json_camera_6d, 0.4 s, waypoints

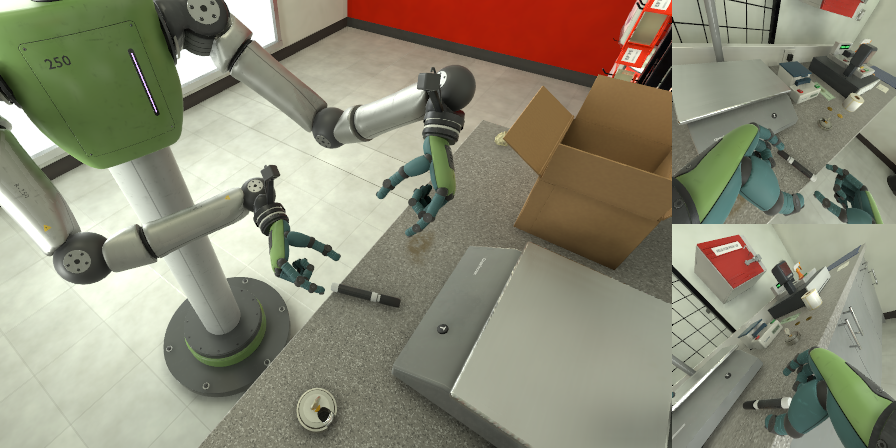R -19 88 667, 90 43 -3, -35 69 -63, 42, tips 15 7 125, 15 85 126, 6 44 74, -10 40 66, -22 39 60. L 105 -22 612, -69 64 34, -51 -76 40, 47, tips 15 -4 124, 15 -89 125, 6 -43 75, -10 -40 66, -21 -39 59. Camera 597, -2 -68 -74
{"right": {"position": [-0.019, 0.088, 0.667], "rotation": [0.253, -0.576, -0.777, -0.351, 0.694, -0.629], "gripper": 0.042, "thumb": [0.015, 0.007, 0.125], "index": [0.015, 0.085, 0.126], "middle": [0.006, 0.044, 0.074], "ring": [-0.010, 0.040, 0.066], "little": [-0.022, 0.039, 0.060]}, "left": {"position": [0.105, -0.022, 0.612], "rotation": [-0.520, -0.101, -0.848, -0.509, -0.760, 0.403], "gripper": 0.047, "thumb": [0.015, -0.004, 0.124], "index": [0.015, -0.089, 0.125], "middle": [0.006, -0.043, 0.075], "ring": [-0.010, -0.040, 0.066], "little": [-0.021, -0.039, 0.059]}}

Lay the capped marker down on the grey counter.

{"right": {"position": [-0.057, 0.035, 0.629], "rotation": [0.436, -0.469, -0.768, -0.351, 0.697, -0.625], "gripper": 0.043, "thumb": [0.014, 0.007, 0.124], "index": [0.015, 0.086, 0.126], "middle": [0.006, 0.044, 0.075], "ring": [-0.010, 0.040, 0.066], "little": [-0.021, 0.039, 0.059]}, "left": {"position": [0.105, -0.022, 0.612], "rotation": [-0.521, -0.101, -0.848, -0.509, -0.760, 0.403], "gripper": 0.047, "thumb": [0.015, -0.004, 0.124], "index": [0.015, -0.089, 0.125], "middle": [0.006, -0.043, 0.075], "ring": [-0.010, -0.040, 0.066], "little": [-0.021, -0.039, 0.059]}}
